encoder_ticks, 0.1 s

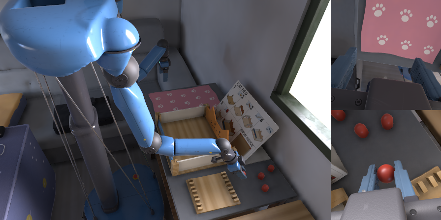R joints 11 6 81 -8 -53 15, 582 -341 91, 53 -22 -82, -39 -92 0, 29. L joints 35 4 112 0 -115 -35, 378 427 202, 0 0 -100, 0 -100 0, 94. Torso joints 778. Base. Camera 55 -866 1082, 19 72 -67, 97 -25 0
2174,2118,2973,1952,1441,2216,29,2450,2092,3318,2048,738,1647,94,778,0,0,2048

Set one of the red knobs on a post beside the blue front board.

2140,2028,3097,1911,1395,2290,0,2450,2091,3318,2048,738,1647,94,778,0,0,2048
